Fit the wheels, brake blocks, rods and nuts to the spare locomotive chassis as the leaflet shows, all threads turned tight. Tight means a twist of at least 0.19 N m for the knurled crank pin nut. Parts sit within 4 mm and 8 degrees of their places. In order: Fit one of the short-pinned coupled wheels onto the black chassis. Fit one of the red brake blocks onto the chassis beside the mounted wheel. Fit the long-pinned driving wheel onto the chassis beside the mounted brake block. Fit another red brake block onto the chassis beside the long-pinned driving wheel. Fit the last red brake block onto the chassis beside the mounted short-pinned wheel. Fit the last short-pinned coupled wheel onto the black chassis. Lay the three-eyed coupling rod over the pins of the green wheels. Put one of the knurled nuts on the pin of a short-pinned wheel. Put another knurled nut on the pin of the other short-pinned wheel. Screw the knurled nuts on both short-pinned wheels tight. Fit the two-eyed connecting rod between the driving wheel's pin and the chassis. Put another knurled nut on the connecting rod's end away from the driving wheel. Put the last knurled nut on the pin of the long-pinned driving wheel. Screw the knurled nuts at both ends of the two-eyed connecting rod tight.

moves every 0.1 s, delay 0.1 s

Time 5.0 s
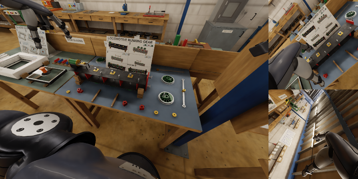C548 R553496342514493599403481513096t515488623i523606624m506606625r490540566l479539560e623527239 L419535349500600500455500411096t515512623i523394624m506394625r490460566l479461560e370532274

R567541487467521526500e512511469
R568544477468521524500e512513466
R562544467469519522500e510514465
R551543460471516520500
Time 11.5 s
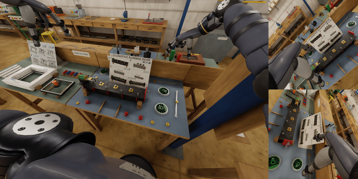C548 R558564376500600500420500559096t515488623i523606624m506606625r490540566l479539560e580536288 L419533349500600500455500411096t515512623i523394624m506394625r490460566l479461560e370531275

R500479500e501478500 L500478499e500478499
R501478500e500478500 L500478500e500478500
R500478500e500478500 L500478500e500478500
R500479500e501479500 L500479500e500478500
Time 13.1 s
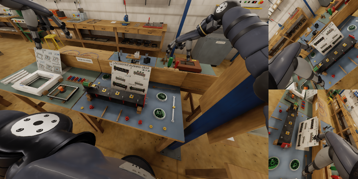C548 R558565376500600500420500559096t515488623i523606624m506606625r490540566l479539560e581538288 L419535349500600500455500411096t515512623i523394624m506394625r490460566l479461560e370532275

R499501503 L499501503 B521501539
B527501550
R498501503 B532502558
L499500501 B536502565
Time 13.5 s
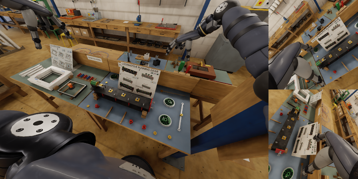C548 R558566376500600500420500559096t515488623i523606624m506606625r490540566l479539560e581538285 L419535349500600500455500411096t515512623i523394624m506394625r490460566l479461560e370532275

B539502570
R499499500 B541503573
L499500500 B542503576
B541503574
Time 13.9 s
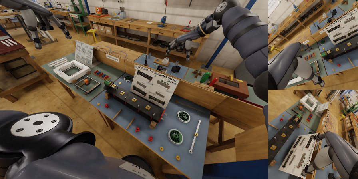C548 R558566376500600500419500559096t515488623i523606624m506606625r490540566l479539560e581537284 L418535349500600500455500411096t515512623i523394624m506394625r490460566l479461560e370532276

R499500501 B539503571
B537503567
B533502559
B529502550
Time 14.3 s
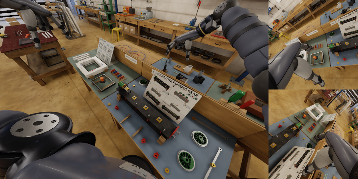C548 R558566376500600500419500559096t515488623i523606624m506606625r490540566l479539560e580537288 L418535349500600500455500411096t515512623i523394624m506394625r490460566l479461560e370532273

R502498497 B523501542
L501499498 B517501531
L501499498 B511501519
R500499497 L501498497 B505501508
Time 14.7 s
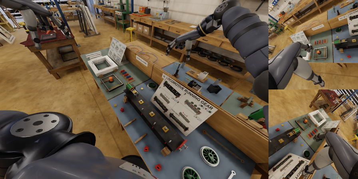C548 R558566375500600500420500559096t515488623i523606624m506606625r490540566l479539560e581537286 L418535349500600500455500411096t515512623i523394624m506394625r490460566l479461560e370532273

R501499497
L501499498
hold
hold
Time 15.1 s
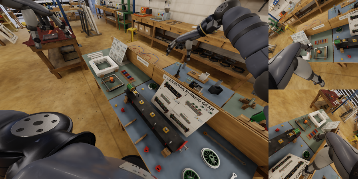C548 R558565376500600500420500559096t515488623i523606624m506606625r490540566l479539560e581537289 L419535349500600500455500411096t515512623i523394624m506394625r490460566l479461560e370532275

hold
hold
hold
hold
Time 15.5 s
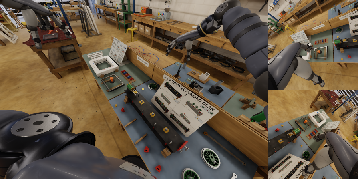C548 R558566375500600500420500559096t515488623i523606624m506606625r490540566l479539560e581537288 L419535349500600500455500411096t515512623i523394624m506394625r490460566l479461560e370532274

hold
R506507492500505500500t500504501i500493501m500496500 L507508495500506500500t500496501i500507501m500504500 B500500500
R511516486500511500500t500512501i500485501m500488500 L514516490500513500500t500488501i500515501m500512500
R516522480500514500500i500486501m500488500 L520520486500517500500i501514501m500512500
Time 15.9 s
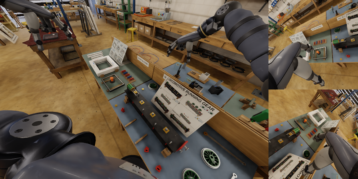C548 R561569372500600500425500566091t515493624i523597626m506601625r490540566l479539560e592540283 L422539347500600500447500415091t515507624i523403626m506399625r490460566l479461560e370535274

R519526473500518500500t500513500i501489500m500488500 L525526483500521500500t500487500i501511500m500512500
R520530468500521501500t500512500i501489500m500488500 L528531480500525500500t500488500i500511500m500512500
R521535465500523501500t500513500i500489500m500488500e543507458 L531535477500528500500t500487500i500511500m500512500
R523539462500526500500t500513500i500490500m500488500e539503453 L534540475500531500500t500487500i500511500m500512500
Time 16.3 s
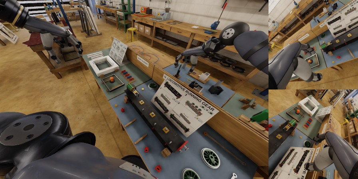C548 R568580362500600500444500583063t515507624i524583626m506587625r490540566l479539560e607544272 L431550340500600500423500436063t515493624i524417626m506413625r490460566l479461560e368541274

R525542459500528500500t500504500i500495500m500495500 L535543474500533500500t500489500i500512500m500512500
R525542459500528501500t500503500i500497500m500495500 L536543474499534500500t500490500i500506500m500511500
R526542459500528501500t500503500m500496500 L537543474499534500500t500497500i500505500m500505500
R526542460499528500500t500499500m500499500 L537543474500534499500t500498500m500504500
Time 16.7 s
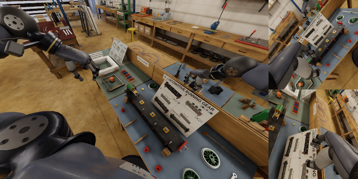C548 R579599344500600501483499599047t515515624i524576626m506578625r490540566l479539560e622547252 L448569329499600500402499482036t515479624i524428626m506428625r490460566l479461560e368546277

R526542461499529500500t500508499i500495499m500496499r500500499l500500499 L537543474500533499500t500501500m500501500
R526541461500529500500t500501500i500499500m500499500r500501500 L536543474500533500500t500493499i499504499m500504499r500500499l500500499
R526542460500529500500t500501500i500501500e509517473 L536542474500532500500t500497500i500500499m501500500r500499500
R527542461500528500500 L537542473500532500500i500499500
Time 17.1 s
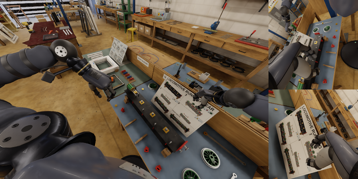C548 R593619324500600500532500595041t515519624i524574625m506575625r490540566l478539559e630555234 L466591315499600500408499538029t515475624i523432625m506431625r490460566l478461559e373551297

R527541461500528500500l501500500 L536542473500531500500l501500500
R527542460499529500500 L536542472500530499500
R526542460499529500500 L536542471500529499500e547535551
R526542460500528500500r500499500 L535541470500528500500r500501500e555537546
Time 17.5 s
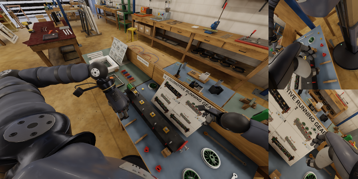C548 R604638306500600500569500572042t515518624i524575625m506575625r490541566l479539559e631564224 L482610303500600500435500576031t515476624i524430625m507430625r490459566l479461559e391566322

R527542460500528500500 L535541470500527500500e561539539
R527542460500528500500 L535541469500527499500e565542529
R527541460500528500500 L535541469500527499500e567541520
R526541460500529500500 L535541468500526500500
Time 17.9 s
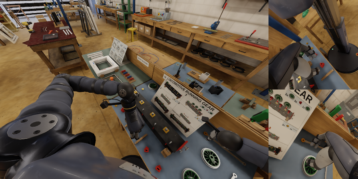C548 R615654290500600500591500542042t515518624i524575625m506575625r490540566l479539559e630570218 L495626291500600500467500594031t515476624i524430625m507430625r490460566l479461559e411580334

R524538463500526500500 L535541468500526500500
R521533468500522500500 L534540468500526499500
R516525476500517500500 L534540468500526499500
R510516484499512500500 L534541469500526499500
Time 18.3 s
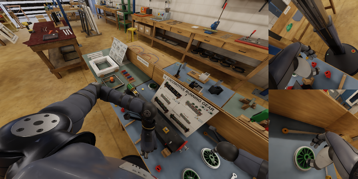C548 R625671275500600501600500505042t515518624i524575625m506575625r490540566l479539559e629576214 L511645277499600500507500600031t515476624i524430625m507430625r490460566l479461559e442596336

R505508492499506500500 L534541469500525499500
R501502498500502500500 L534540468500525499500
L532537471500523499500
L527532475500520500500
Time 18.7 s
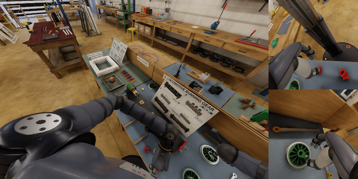C548 R627674272500600500600500497042t515518624i524575625m506575625r490540566l479539559e629578214 L526663263500600500545500589031t515476624i524430625m507430625r490460566l479461559e471606325

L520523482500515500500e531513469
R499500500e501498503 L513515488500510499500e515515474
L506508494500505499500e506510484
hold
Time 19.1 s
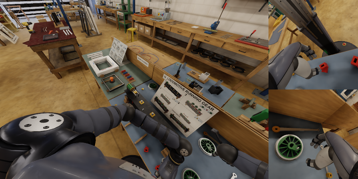C548 R627674272500600500600500497042t515518624i524575625m506575625r490540566l479539559e629577214 L534673256499600500562500578031t515476624i524430625m507430625r490460566l479461559e486611312

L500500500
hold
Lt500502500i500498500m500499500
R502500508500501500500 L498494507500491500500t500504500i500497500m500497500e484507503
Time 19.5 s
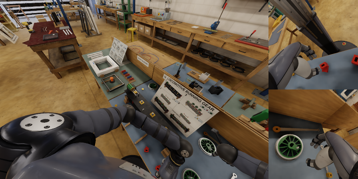C548 R627674272500600500600500497042t515518624i524575625m506575625r490540566l479539559e629577214 L534673256500600500562500578031t515476624i524430625m507430625r490460566l479461559e486612310

R504499520500502500500 L496486518500477500500t500503500i500497500e467511511
R505498529500503499500 L493480527500466500500e456507519
R505499532499503499500 L492476532500460500500
R504499526500502500500 L492474533500458500500
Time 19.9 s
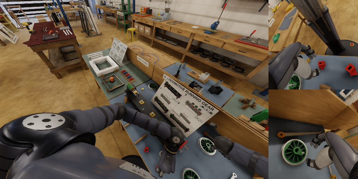C548 R629674281500600500600500494042t515518624i524575625m506575625r490540566l479539559e628578220 L532666264500600500528500596037t515479624i524427625m507427625r490460566l479461559e474615315

R503499516500502500500 L493474531500458500500
R502499507 L494474530500458500500
R501500502 L494474530500457500500
L493474531500457500500
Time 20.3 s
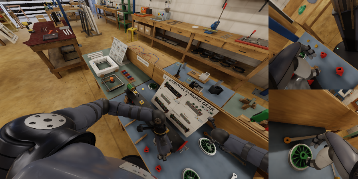C548 R630673288500600500600500491042t515518624i524575625m506575625r490540566l479539559e627580227 L529653280500600500456500590037t515479624i524427625m507427625r490460566l479461559e446614323

L492475532500458500500
L493476531500459500500
L494477528500462500500
L496481522500470500500
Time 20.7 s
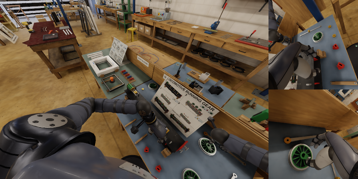C548 R630673287500600500600500491042t515518624i524575625m506575625r490540566l479539559e627580227 L527643292500600500415500553037t515479624i524427625m507427625r490460566l479461559e433612322

L497488515500479501500
L498494508500488501500
L499498503
hold
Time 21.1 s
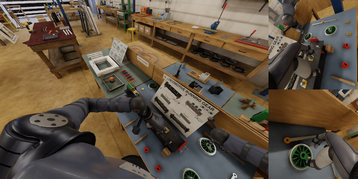C548 R630673287500600500600500491042t515518624i524575625m506575625r490540566l479539559e627580227 L525638298500600500404500528037t515479624i524427625m507427625r490460566l479461559e427611321

hold
R500510500
R499521500
R499526500
R500526500501499500500e494511508
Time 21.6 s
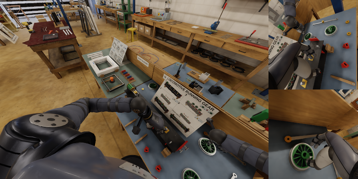C548 R630678288500600500600500491042t515518624i524575625m506575625r490540566l479539559e626583228 L525638298500600500404500529037t515479624i524427625m507427625r490460566l479461559e428611322

R500522500
R499518500
R500512500
R500506500
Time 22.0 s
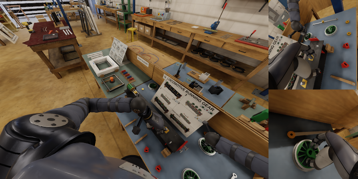C548 R630689287500600500600500492042t515518624i524575625m506575625r490540566l479539559e623588231 L525639298500600500404500529037t515479624i524427625m507427625r490460566l479461559e428611321

hold
hold
Rt500504500i500496500m500496500
Rt500512500i500488500m500488500
hold
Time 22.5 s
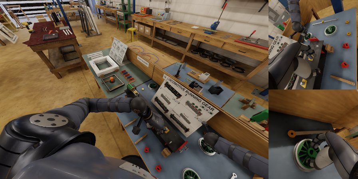C548 R630689288501600501600499492039t515520624i524574625m506573625r490540566l479539559e623589232 L525639298500600500404500529037t515479624i524427625m507427625r490460566l479461559e428611322

Rt500511500i500487500m500489500
Rt500498500i500494500m501500500
Rt501508498i499496499m500496498
Rt502525492i498490496m499489495r500500498l500500498
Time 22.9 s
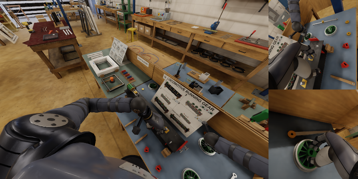C548 R631689288501600501600499492024t515525625i524564626m506564626r490540566l479539559e623588232 L525639298500600500404500529037t515479624i524427625m507427625r490460566l479461559e428611322

Rt504539484i497483493m499483492r500500497
Rt505541481i497481492m499481491r500500497l500500497
Rt505541481i497479492m499480490r500500497
Rm500479490r500500497l501501498
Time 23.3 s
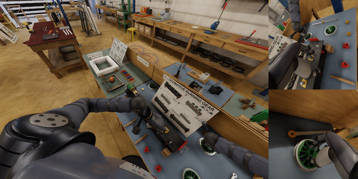C548 R630689288501600501600499492021t515528624i524563625m505564625r490540564l479539557e623589232 L525639298500600500404500529037t515479624i524427625m507427625r490460566l479461559e428611321

Rr500500497l501501498
Rt506539482i496481493r500500497l500501498
R500501500500500501500t503537483i495483493m497481491r500500497l500500498
R500494500t503535485i495484494m496482492l500500498
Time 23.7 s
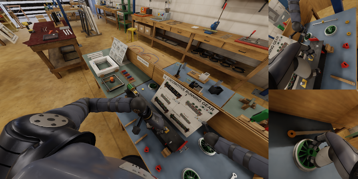C548 R630689288501600501600499492021t516528624i526562625m509564625r491540560l479540554e623589232 L525639298500600500404500529037t515479624i524427625m507427625r490460566l479461559e428611322

R499485500500499500500t503534486m497483492r500501498l500501498
R495477501500494500500t504532487i497484494
R487471501500487500500m501483492l500501499
R476464502500477500500r499501499l500501499e510479486
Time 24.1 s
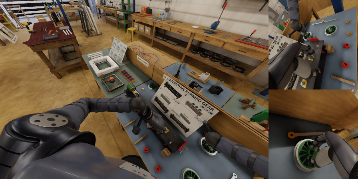C548 R628683287500600500600500499020t515528624i524563625m505564625r491540557l479541552e625584227 L525639298500600500404500529037t515479624i524427625m507427625r490460566l479461559e427611321

R466458505500467500500t503532487e511474483
R461455508500462500500e510474481
R459456510500460500500r500502499e508476481
R457458513500458500500e506477486
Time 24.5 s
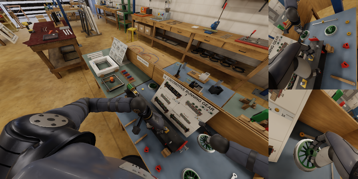C548 R616667290500600500591500540021t516528624i524563625m506564625r490541557l478542551e629575222 L525638298500600500404500529037t515479624i524427625m507427625r490460566l479461559e427611321

R455462515500457500500e504480492
R452469517500457500500e503483500
R448476518500456500500e501488509
R444485517500456501500e499491519
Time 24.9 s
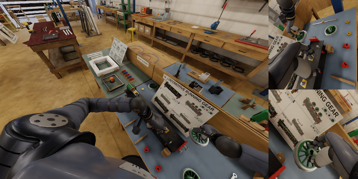C548 R593650297501600500540500591021t516528624i524563625m506564625r490543556l478542551e631566220 L525638298500600500404500529037t515479624i524427625m507427625r490460566l479461559e427611322

R443494515500457501500e497492529
R442500514500459500500e494492540
R443503513500461500500e490490548
R449504511500465501500e487489547
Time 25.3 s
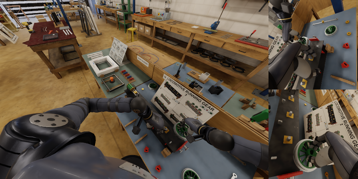C548 R568649303501600500477500597021t516528624i524563625m506564625r490543556l478542551e628562237 L525639298500600500404500529037t515479624i524427625m507427625r490460566l479461559e427611321

R458505509500472501500e486488542
R473507505500482500500e488494530
R488508502500492500500t501532487
R497506500500498501500
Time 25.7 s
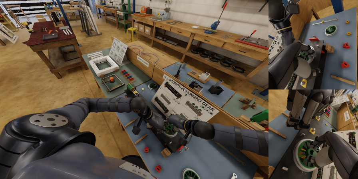C548 R553651306501600500444500583021t516528624i524563625m506564625r490543556l478542551e624560249 L525639298500600500404500529037t515479624i524427625m507427625r490460566l479461559e428611321

hold
R500498500500500500500
hold
hold
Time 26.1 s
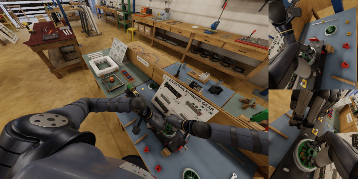C548 R552653307500600500443500582021t514528624i524563625m506564625r490543556l478542551e623561251 L525639298500600500404500529037t515479624i524427625m507427625r490460566l479461559e427611321

R499501500
R499503500
R499504500
R499505500
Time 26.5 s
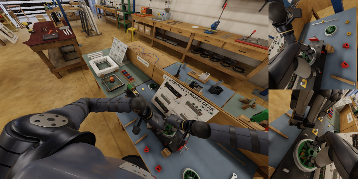C548 R552654307500600500443500582021t514528624i524563625m506564625r490543556l478542551e623562251 L525639298500600500404500529037t515479624i524427625m507427625r490460566l479461559e428611321

R499505500
R499503500
R500501500
hold
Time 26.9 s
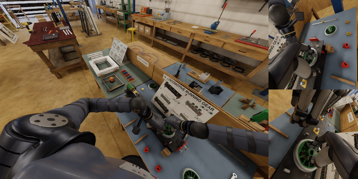C548 R552657307500600500443500582021t514528624i524563625m506564625r490543556l478542551e622564251 L525639298500600500404500529037t515479624i524427625m507427625r490460566l479461559e427611322

hold
hold
R499504500 L497512493500514500500t500497500i500502500m499502500
R499510500 L495526486500529500500t501489498i500505499m499505499r500499498l500500499
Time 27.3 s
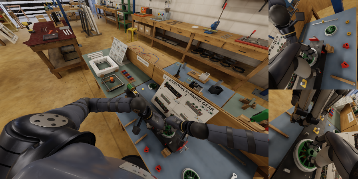C548 R552657307500600500443500582021t514528624i524563625m506564625r490543556l478542551e622564251 L525639298500600500404500529037t515479624i524427625m507427625r490460566l479461559e427611321

R499509500 L493533483500538500500t500496500i500502500m500502500r500499500l500500501
R500507501t503525491i498488496m500486494 L492536482500542500500t501489498i499505499m500505499r500500498l500500499
Rt501509498i499496499m500495498 L492539481500544499500t499504501i500500501m500500501r500500501l500500501
Rt500501500i500502501m500501501 L492538480499545499500m500499500
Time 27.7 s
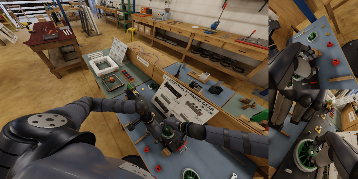C548 R552661307500600500443500582021t514527624i524562625m506563625r490543556l478542551e622567251 L522652291499600500432499574026t516472624i523431625m506431625r490460565l479461559e431610323

Rt500499500i500503500m500503500 L492537481500543500500
R500501500t500498499i500504500m500504500 L494533483500539500500
Rt500498499i500505500m500505500 L496525487500529500500t500501500i500500499
R501498499t501497499i500507500m500506500r500499502l500499501 L497516492500519500500
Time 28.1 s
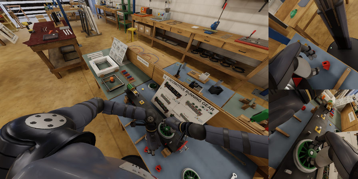C548 R552661307500600500443500582027t514524624i524565625m506566625r490543556l478542551e622568251 L519669282500600500490500600031t515476624i524430626m506430625r490460566l479461560e444613323

R502488499t501496500i500511500m500509500r500498506l501498505 L498507497500510500500
R506476497i500506500m500505500r500499505l500498504 L499502499
R522469490t500499501i500502500m500502500r500499503l501498504 L499500500
R537467483m500499500r500500502l501498503e517465462 Le500500500
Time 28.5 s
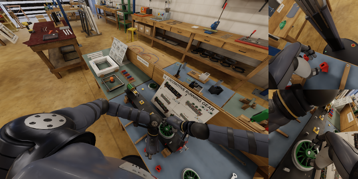C548 R553655306500600500443500582040t515520624i524574625m506574625r490541561l479540555e623563249 L518673280500600500509500600031t515476624i524430625m506430625r490460566l479461560e449614322

R540469482i500499500r500500502e516471454
R536473484r500500502l500500502e511479457
R526481489r500500502e506486469
R515488494r500500502e503493480
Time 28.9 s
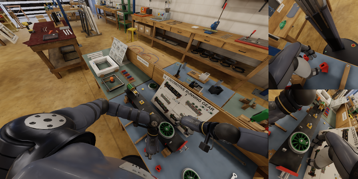C548 R569642300500600501443499582039t515520625i524573625m506574625r490541563l479538558e630550232 L518673280500600500508500600031t515476624i524430625m506430625r490460566l479461560e449614323

R506494498r500500502l500500501e501497491
Re500500498
hold
Rl500501501
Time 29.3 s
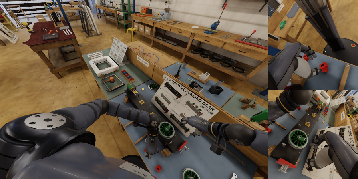C548 R573638298500600500443500582039t515520625i524573625m506573625r490541565l479538559e631548226 L518673280500600500508500600031t515476624i524430625m506430625r490460566l479461560e449614322

hold
hold
R500500500 L499516500500499499500
L499532501
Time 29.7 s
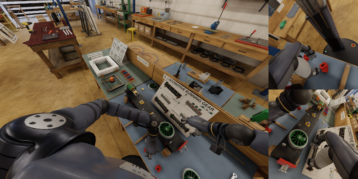C548 R573638298500600500443500582039t515520625i524573625m506573625r490541566l478539560e631548226 L518673280500600500508500600031t515476624i524430625m506430625r490460566l479461560e449614322

L499534500
L500528500
L500518500
L500508499
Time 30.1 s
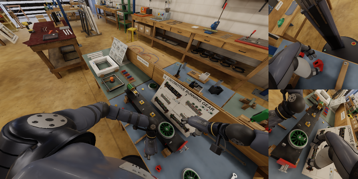C548 R573638298500600500443500582039t515520625i524573625m506573625r490541566l478539560e631548226 L518687281500600500507500600031t515476624i524430625m506430625r490460566l479461560e449618318

hold
L500500500
Lt500496500i500503500m500504500
Lt500495500i500504500
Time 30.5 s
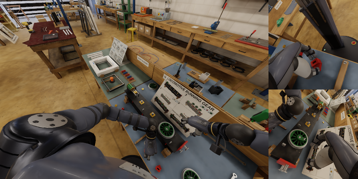C548 R574638298500600500443500582039t515520625i524573625m506573625r490541566l478539560e631548226 L518689280500600500507500600031t515476624i524430625m506430625r490460566l479461560e450618317

Lt500495500m500504500
Lt500495500i500504500m500504500
Lt500499500i500499500m501500500
Lt501491497i499503499m500503498r500500499l500500499
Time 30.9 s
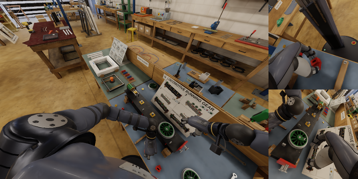C548 R573638298500600500443500582039t515520625i524573625m506573625r490541566l478539560e631548226 L518688280500600500507500600024t515473625i524434625m506434625r490460566l479461560e450618317

Lt502483495i499507498m499507497r500500497l500500497
Lt502478493i499510497m499510496l501500497
Lt502479493r500500497
Lt502478493i499510498r500500497l501499497
